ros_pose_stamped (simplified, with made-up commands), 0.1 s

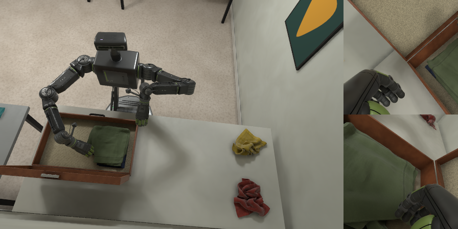R 580 -118 96, 0 -1 -100, 20 98 -1, 31, tips 15 24 125, 21 69 125, 4 70 125, -13 70 122, -28 72 109. L 403 213 293, 0 0 -100, -100 9 0, 52, tips 15 -13 125, 21 -80 125, 4 -81 125, -12 -81 121, -28 -83 109. Base. Camera 949 333 1516, -44 6 -90, -8 99 10
right_pose: {position: {x: 0.5802, y: -0.1176, z: 0.0964}, orientation: {x: 0.100, y: 0.995, z: -0.004, w: 0.002}}
right_gripper: {position: 0.0313}
right_thumb: {thumb_x: 0.0153, thumb_y: 0.0236, thumb_z: 0.1246}
right_index: {index_x: 0.0210, index_y: 0.0694, index_z: 0.1252}
right_middle: {middle_x: 0.0043, middle_y: 0.0703, middle_z: 0.1250}
right_ring: {ring_x: -0.0126, ring_y: 0.0704, ring_z: 0.1219}
right_little: {little_x: -0.0280, little_y: 0.0724, little_z: 0.1092}
left_pose: {position: {x: 0.4029, y: 0.2125, z: 0.2935}, orientation: {x: 0.674, y: -0.738, z: 0.000, w: 0.002}}
left_gripper: {position: 0.0519}
left_thumb: {thumb_x: 0.0149, thumb_y: -0.0135, thumb_z: 0.1247}
left_index: {index_x: 0.0206, index_y: -0.0799, index_z: 0.1252}
left_middle: {middle_x: 0.0040, middle_y: -0.0808, middle_z: 0.1253}
left_ring: {ring_x: -0.0124, ring_y: -0.0808, ring_z: 0.1215}
left_little: {little_x: -0.0276, little_y: -0.0827, little_z: 0.1095}
base: {forward: 0.0000, left: 0.0000, turn_left: 0.000}

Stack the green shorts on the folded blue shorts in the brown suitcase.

right_pose: {position: {x: 0.5797, y: -0.1181, z: 0.0874}, orientation: {x: 0.100, y: 0.995, z: -0.004, w: 0.002}}
right_gripper: {position: 0.0318}
right_thumb: {thumb_x: 0.0154, thumb_y: 0.0233, thumb_z: 0.1246}
right_index: {index_x: 0.0210, index_y: 0.0696, index_z: 0.1252}
right_middle: {middle_x: 0.0044, middle_y: 0.0705, middle_z: 0.1250}
right_ring: {ring_x: -0.0126, ring_y: 0.0709, ring_z: 0.1218}
right_little: {little_x: -0.0279, little_y: 0.0728, little_z: 0.1092}
left_pose: {position: {x: 0.4033, y: 0.2128, z: 0.2932}, orientation: {x: 0.674, y: -0.738, z: 0.000, w: 0.002}}
left_thumb: {thumb_x: 0.0149, thumb_y: -0.0134, thumb_z: 0.1247}
left_index: {index_x: 0.0205, index_y: -0.0800, index_z: 0.1251}
left_middle: {middle_x: 0.0040, middle_y: -0.0809, middle_z: 0.1253}
left_ring: {ring_x: -0.0123, ring_y: -0.0809, ring_z: 0.1215}
left_little: {little_x: -0.0276, little_y: -0.0829, little_z: 0.1095}
